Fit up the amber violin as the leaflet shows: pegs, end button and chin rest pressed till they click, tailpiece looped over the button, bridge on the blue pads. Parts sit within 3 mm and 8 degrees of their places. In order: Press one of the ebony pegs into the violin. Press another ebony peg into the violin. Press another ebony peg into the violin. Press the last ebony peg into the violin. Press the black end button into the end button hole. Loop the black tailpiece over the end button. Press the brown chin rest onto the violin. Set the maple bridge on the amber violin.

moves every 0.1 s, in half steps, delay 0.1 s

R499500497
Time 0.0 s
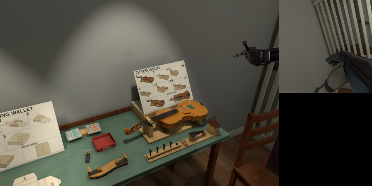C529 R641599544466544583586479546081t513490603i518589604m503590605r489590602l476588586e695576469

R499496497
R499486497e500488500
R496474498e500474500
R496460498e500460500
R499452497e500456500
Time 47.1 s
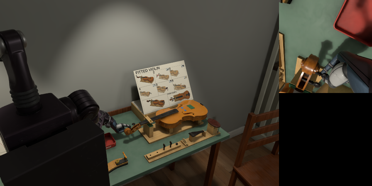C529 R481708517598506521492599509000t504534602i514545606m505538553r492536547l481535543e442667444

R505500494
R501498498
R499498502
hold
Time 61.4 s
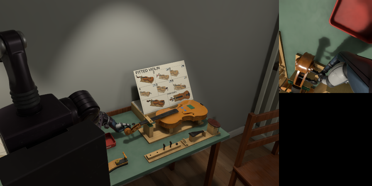C529 R480708520598504520494599512000t513528605i514543606m505538556r492534550l482534545e442665448

R499496497492500512500
hold
hold
hold
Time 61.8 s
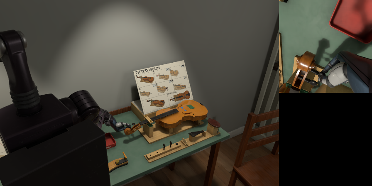C529 R480708520598508520490599509000t513528605i514544606m505538556r492534550l482534545e442665448

hold
hold
R502498496
hold
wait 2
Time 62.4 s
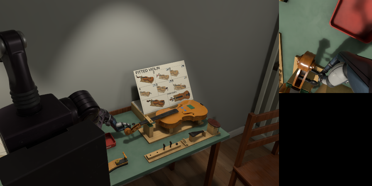C529 R481708520598508520490599509000t512528605i514544606m505538556r492534550l482534545e442665448

Rt501504499i501497499
Rt501500500i500501500
Rt500498500i500502500
Rt500495500i499503500
Rt500491500i498511500m500500502r500500501l500500501
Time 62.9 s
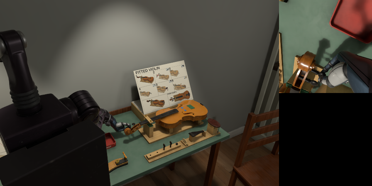C529 R481708520598508520490599509003t512526605i514546606m505538556r492534550l482534545e442665448

Rt501494500m500499504r500500502l500499502
Rt501500500i499507500m500500502l501498503
Rt500503500m500500502r500500502
Rm500500502l500499502
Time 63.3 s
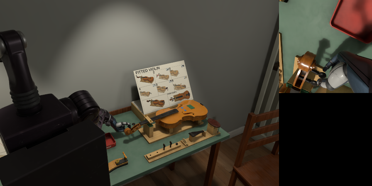C529 R481708520598508520490599509010t513523605i512555606m506537560r492534553l483532548e442665447

R498498499r500500502
R497496501502502501500m500500502
Rr500500502l500501501
R499496502m500500501
Rm500500501
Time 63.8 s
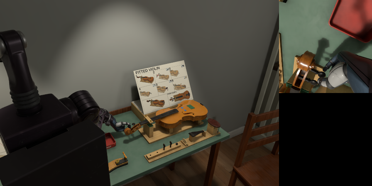C529 R480707520598509519489599510010t512524605i512555606m506537561r492534555l482532549e442665448

Rl500500501
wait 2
Rt500506500i501493500
hold
Rt500506500i501492500
